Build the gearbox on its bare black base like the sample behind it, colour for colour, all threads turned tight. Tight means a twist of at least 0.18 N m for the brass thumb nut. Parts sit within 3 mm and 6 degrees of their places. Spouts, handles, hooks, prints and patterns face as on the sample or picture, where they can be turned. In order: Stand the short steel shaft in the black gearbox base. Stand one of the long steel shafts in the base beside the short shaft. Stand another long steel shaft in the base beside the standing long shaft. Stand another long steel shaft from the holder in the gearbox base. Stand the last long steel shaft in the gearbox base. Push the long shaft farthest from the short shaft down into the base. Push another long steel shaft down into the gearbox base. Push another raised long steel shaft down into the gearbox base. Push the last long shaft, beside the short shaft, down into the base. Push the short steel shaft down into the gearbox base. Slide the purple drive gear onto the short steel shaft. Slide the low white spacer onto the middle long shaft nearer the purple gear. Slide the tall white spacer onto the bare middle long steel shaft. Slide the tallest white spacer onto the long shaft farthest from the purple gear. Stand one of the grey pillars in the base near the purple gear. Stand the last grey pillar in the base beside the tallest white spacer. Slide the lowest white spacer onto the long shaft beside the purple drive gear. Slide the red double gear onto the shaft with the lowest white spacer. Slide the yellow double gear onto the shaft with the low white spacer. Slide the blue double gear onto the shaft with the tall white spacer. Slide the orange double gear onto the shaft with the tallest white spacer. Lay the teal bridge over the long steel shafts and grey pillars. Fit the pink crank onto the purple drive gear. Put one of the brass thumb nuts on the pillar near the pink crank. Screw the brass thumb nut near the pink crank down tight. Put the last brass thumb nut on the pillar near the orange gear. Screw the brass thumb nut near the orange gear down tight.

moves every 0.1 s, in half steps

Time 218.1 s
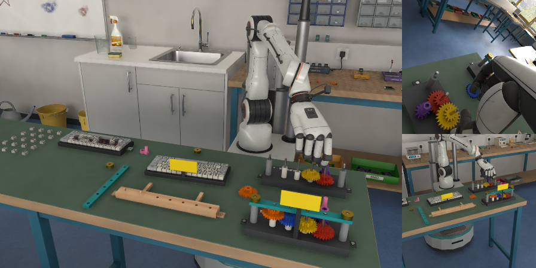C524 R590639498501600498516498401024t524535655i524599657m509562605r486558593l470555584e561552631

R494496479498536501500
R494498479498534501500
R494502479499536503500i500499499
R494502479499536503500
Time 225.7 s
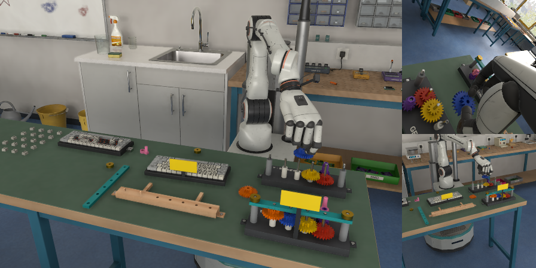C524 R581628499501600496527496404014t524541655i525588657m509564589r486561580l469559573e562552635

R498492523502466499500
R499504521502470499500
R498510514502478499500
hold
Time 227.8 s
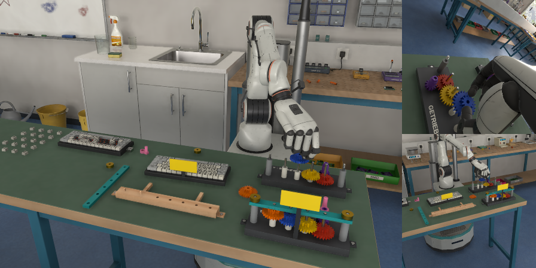C524 R581638508503600498544497410013t524541655i525588657m509562594r486560583l469558575e563553638

R498508501
hold
hold
hold
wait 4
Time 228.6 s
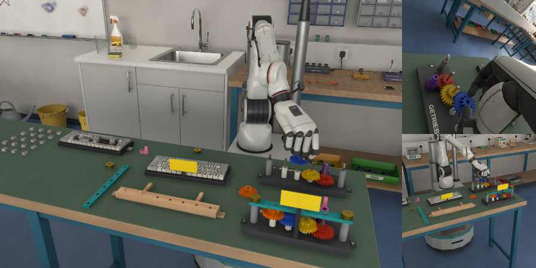C524 R581640508503600498544497410013t524541655i525588657m509562594r486560583l469558575e563553637

R498524501
R498548501
R498548501
R498534501t501505498i501495498m500501499
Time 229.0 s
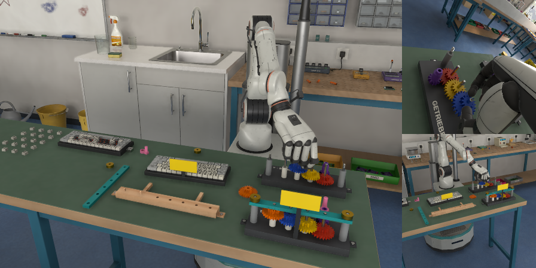C524 R581648508503600499544497410013t524541655i525588657m509562594r486560583l469558575e563552635

R498516501t501506498m500501498r500501498l501501499
Rt500504499i500496499
R498500501r500500499l501500500
Rm500499501r500499501
hold
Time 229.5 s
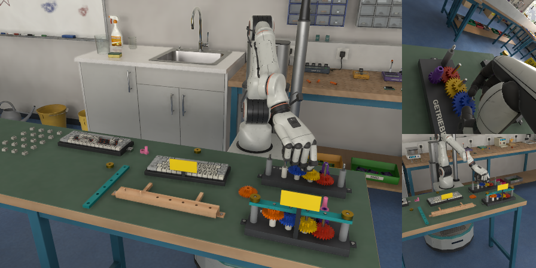C524 R581649507503600498544497410013t524541655i525588657m509563592r486560582l469558575e563552634

Rt500502499i500498499m500500501
Rt500501500i500499500m500501499r500501499
Rt500499500i500501500
Rt500498500i500502500
Rt500497500i500503500
Rt500497500i500503500
Rt500493500i499509500m500499505r500499502l500499502
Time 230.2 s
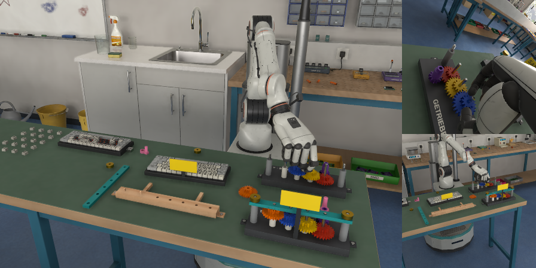C524 R581650507503600498544497410019t524537655i525591657m509563592r486561582l469558575e563552634

Rt500496500m500499508r499500505
Rm500499510r500497508l501496505
Rt500501499i500501499m500499507r500499505l501497505
R498488501m500500505r500500503l501498504
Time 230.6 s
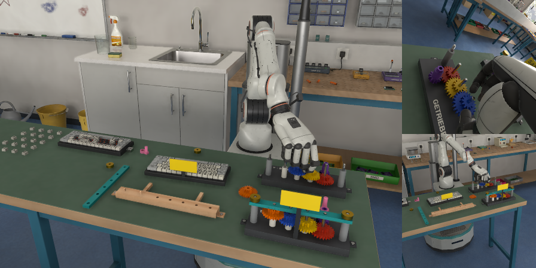C524 R581650507503600498544497410024t524534654i524598656m509562603r486559589l470554581e563552634

R496466500t500501500r500500503l501500503
R483446497500502500500
R457440490500506500500r500499502l500501502
R430452481500508500500m500500501r500499502
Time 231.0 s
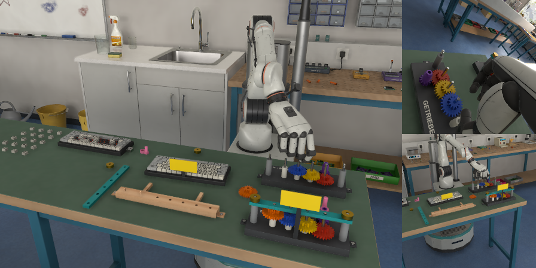C524 R575638506503600497542496409024t524535655i524598656m509562605r486558592l470555583e563553636

R410474475501510502500l500501502
R402496473501510502500
R399508472498512501500
R404522474498512501500
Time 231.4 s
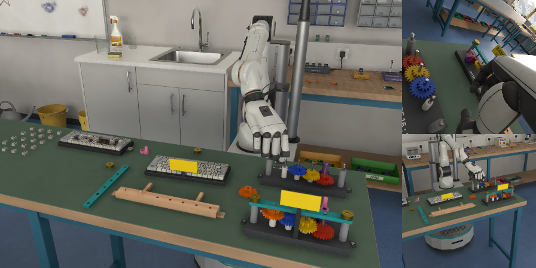C524 R554638499503600497534496406024t524535655i524598656m509562606r486557594l470555585e564552629

R410540475499512503500
R422558478499510503500
R446570486499506503500
R467572492499504503500
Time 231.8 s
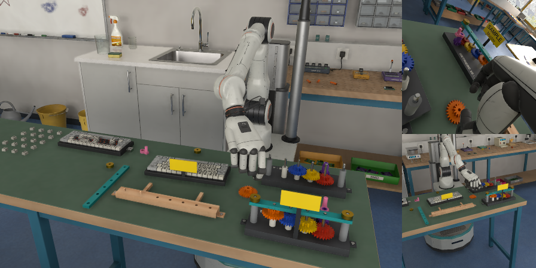C524 R539651495503600497529497404024t524535655i524598656m509562606r486557594l470555585e560552619

R483560497
R494542501
R501518502
hold
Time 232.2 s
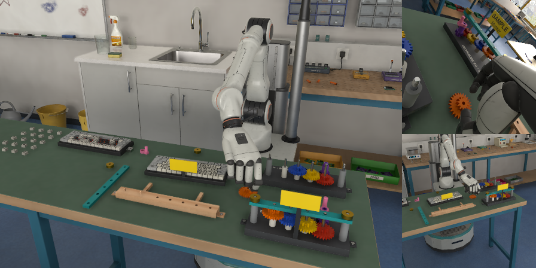C524 R538658495502600497528496404024t524535655i524598656m509562606r486557594l470555585e558553615

R501498502
hold
R501506502
R502522499498494501500
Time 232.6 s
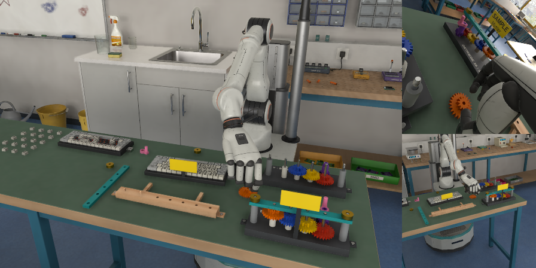C524 R538659495502600496528496404024t524535655i524598656m509562606r486557594l470555585e558553615

R502528499498492501500
R501516502500496500500
hold
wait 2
Rt501505500i500495500
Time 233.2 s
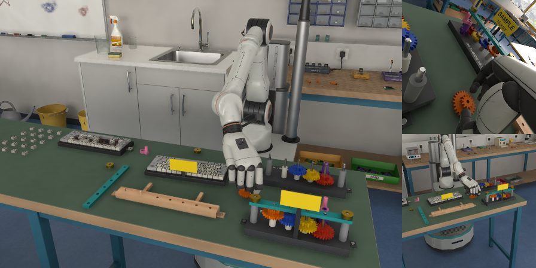C524 R538663495501600496531496405024t524535655i524598656m509562606r486557594l470555585e557553613

hold
Ri500495501
Rt500502500i500495500
Rt500502500i501495500
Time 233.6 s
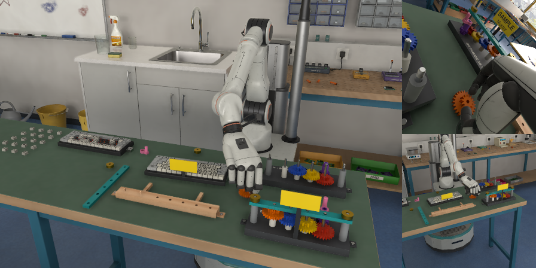C524 R538663495501600496531496405016t524540655i524592657m509562606r486557594l470555585e557553613

Rt500502500i501495500
Rt500503500i501495500
Rt500499500i500499500
Rt500501498i500498498m500500499r500500499l501500499
Rt500503498i500497498m500500496r500500496l501501496
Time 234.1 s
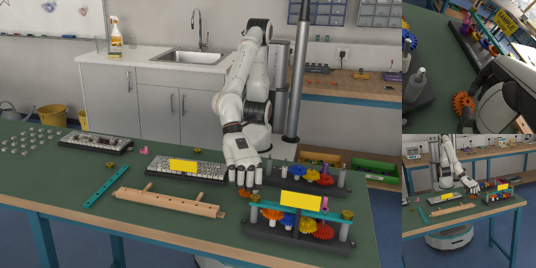C524 R538663495501600496531496405013t524541654i525588656m509562605r486557593l470555584e557553613

Rm500499495
Rt501505499i501496499m500500495r500500496l501500496
Rt500504499m500500495r500500496l500500497
Rm500500496r500500496l500501497
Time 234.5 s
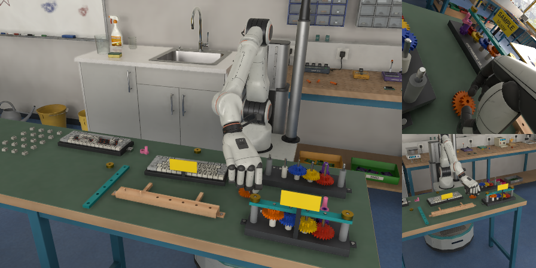C524 R538663495501600496531496405013t524541655i525588657m509562598r486557587l470556579e557553613

Rm500500496r500501496l500501497
Rm500501497
hold
Rt501504499r499502499l500501499
hold
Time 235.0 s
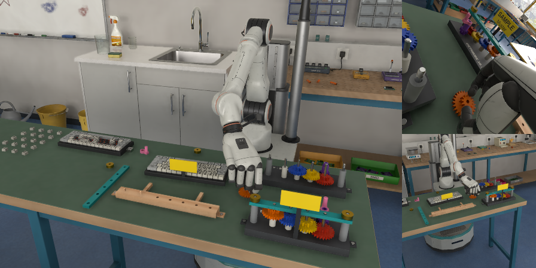C524 R538663495501600496531496405013t524541655i525588657m509563594r486559584l469557576e557553613

R500496500
R500488500
R501478502
R504466504
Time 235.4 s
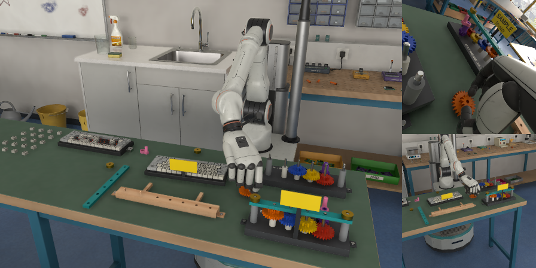C524 R538660495501600496531496405013t525541655i525588657m509563594r486560584l469558576e558553613

R513452509500498500500
R525436514500496500500
R538428519500496500500
R552426523500494500500t500505498m500500498r500500499l501500499
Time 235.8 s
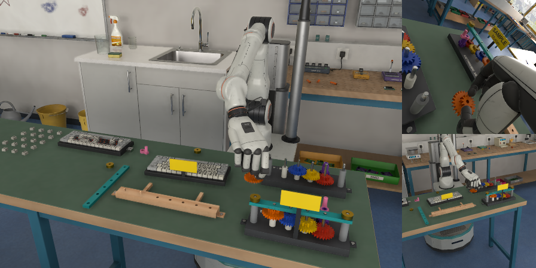C524 R543648497501600496533496406013t525541655i525588657m509563594r486560584l469558576e561552622

R561428528502492499500i500495498m500500497r500501497l501501498
R564430531502492499500t501506498i501494498m500501497
R564438531502492499500t501507498i501493497m500501497r500501497l500501498
R562446530502492499500
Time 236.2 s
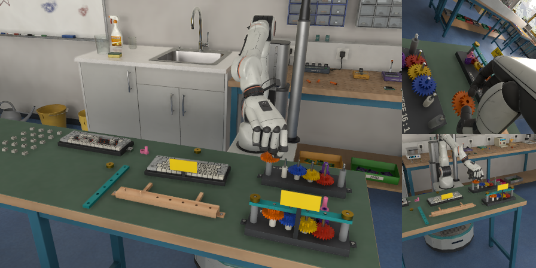C524 R555634502501600496538496408013t525541655i525588657m509564591r486560581l469559574e565552634

R554462524501492497500l500500499
R540486518501494497500
R526506512t500508497
Rt500507497i501494497m500500499
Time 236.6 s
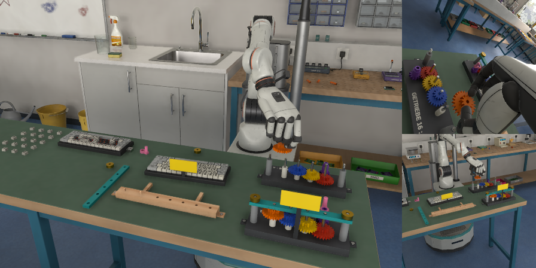C524 R566628507501600496542496409013t525541655i525588657m509564590r486560580l469559573e565553639

Rt500504498i500496498
R498498501m500500501
Rm500499503r500500501l501499501
R504508504502498499500m500499503r500500502l501499502
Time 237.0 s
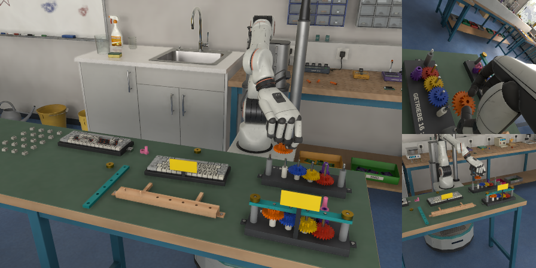C524 R567629507502600497542496409013t524541655i525588657m509564590r486560580l469559573e565553639

R513528513502496499500m500499503r500499502
R518540518
R516536514499498498500
R508524507499498498500i501496498r500500501l501500501
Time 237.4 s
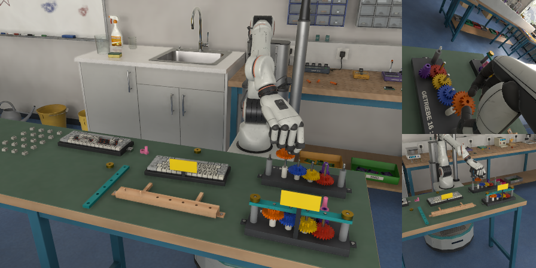C524 R570636510502600497544497410013t524541655i525588657m509563593r486559582l469558574e565553640

R502510504
hold
hold
hold
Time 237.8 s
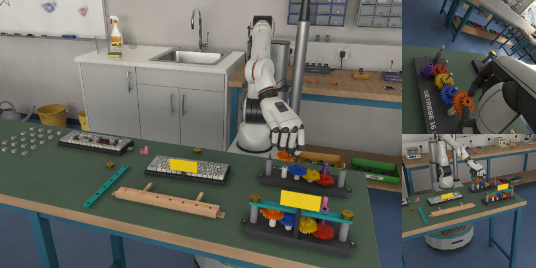C524 R571638511503600497545496411013t524541655i525588657m509563593r486560583l470558575e565553640

R500506500
R500514500501500502500
hold
R498502501
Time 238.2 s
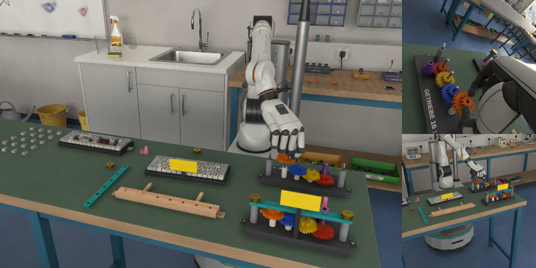C524 R571640510502600498545497411013t524541655i525588657m509563593r486560583l470558575e565553639

hold
hold
R499518503
R499536503
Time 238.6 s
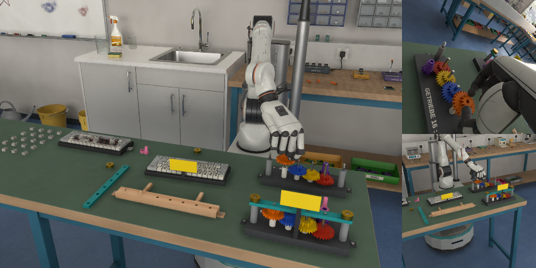C524 R571642511502600498545497411013t524541655i525588657m509563593r486560583l470558575e565553639

R499538503
R498524501
R498512501
hold
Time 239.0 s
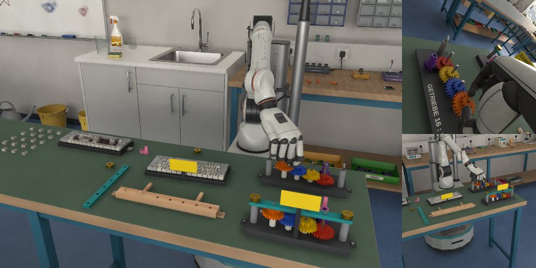C524 R570647511502600498545497411013t524541655i525588657m509563593r486560583l470558575e564553637

hold
Rm500500499r499500499
Rt500502499i500498499
Rt501500500i500499500m500500501r501500500
Rt500499500i500501500m500500501r501500500
Rt500498500i500502500
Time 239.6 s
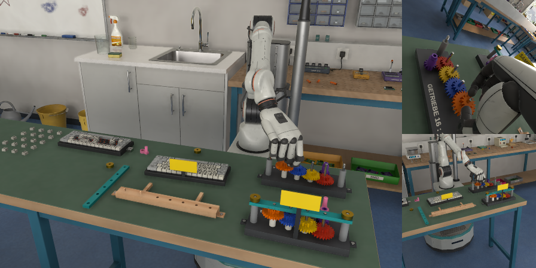C524 R570647511502600498545497411014t525540655i525589657m509563594r487559583l470558575e564553637

Rt500497500i500503500
Rt499497500i499504500r500500501
Rt499496500i499507500m500499506r499499503l500498503
Rt499498500m500499508r499500505l500498506
Rm500500508r499500505
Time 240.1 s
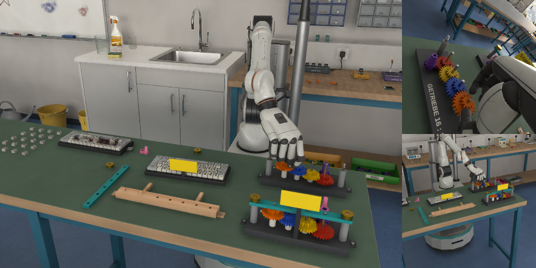C524 R570647511502600498545497411021t524536655i524596657m509561599r486559586l469556579e564553637

Rm500500505r500501504l501499505
Rm499500504r500500503l500500502
Rr500500502l500500502
R498486501r500499502l501500502
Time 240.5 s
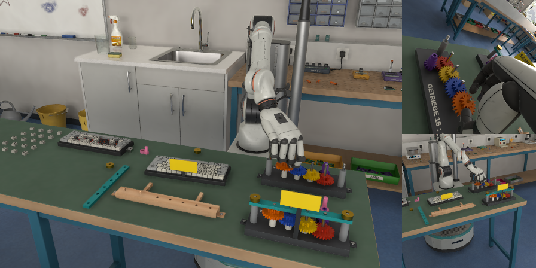C524 R570647511502600498545497411022t524536655i524597657m509561605r486559591l469556583e564553637

R494462501500502500500
R479444502500510500500r500499501
R452442502500522500500r500499501
R431452501500530500500r500499501
